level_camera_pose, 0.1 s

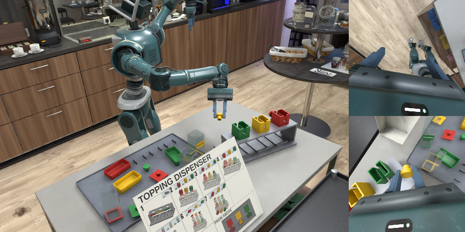R 163 632 1071, -10 75 -65, -99 0 15, 29. L 84 400 1797, 0 100 0, -18 0 -98, 110. Base. Camera 831, -3 50 86, 100 6 0
R541658518490575435401500515029 L521600699500600500482500402110 B500500500

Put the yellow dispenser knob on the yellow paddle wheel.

R555658526505566425400500493000
